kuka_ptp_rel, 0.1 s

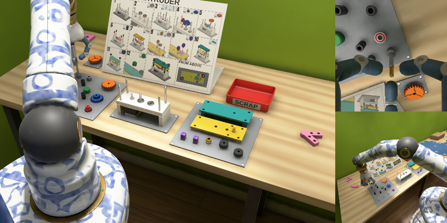R joints -26 55 5 60 -5 65 1, 595 287 68, 1 0 -100, 87 50 1, 26, tips 0 -21 133, 18 11 133, -18 11 132. Torso joints 503. Base. Camera -343 -363 694, 75 25 -62, 31 -95 -1

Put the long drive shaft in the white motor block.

PTP_REL {A1 -0.03, A2 0.47, A3 -0.02, A4 -0.06, A5 -0.02, A6 -0.39, A7 0.02}
GRIP(22.6)
SET_thumb({thumb_x 0.0, thumb_y 2.9, thumb_z 0.0})
SET_index({index_x -2.7, index_y -1.6, index_z 0.8})
SET_middle({middle_x 1.9, middle_y -0.9, middle_z 0.0})
